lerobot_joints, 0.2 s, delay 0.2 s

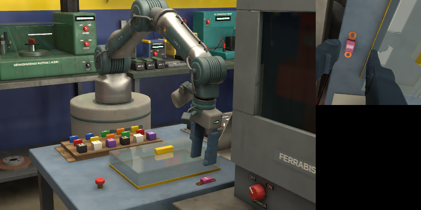R joints 3 57 59 -1 73 -96, 708 -37 75, -17 0 -99, -98 -5 17, 46. Torso joints 222. Base. Camera 1660 -699 499, -85 48 -24, 49 87 0
{"j1.pos": 2.9, "j2.pos": 56.9, "j3.pos": 59.2, "j4.pos": -0.6, "j5.pos": 73.2, "j6.pos": -95.6, "grip.pos": 51, "t1.pos": 222.2, "forward.pos": 0.0, "left.pos": 0.0, "turn_left.pos": 0.0}

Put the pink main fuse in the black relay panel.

{"j1.pos": 3.2, "j2.pos": 60.6, "j3.pos": 56.3, "j4.pos": -1.0, "j5.pos": 72.3, "j6.pos": -95.7, "grip.pos": 51, "t1.pos": 222.3, "forward.pos": 0.0, "left.pos": 0.1, "turn_left.pos": 0.0}
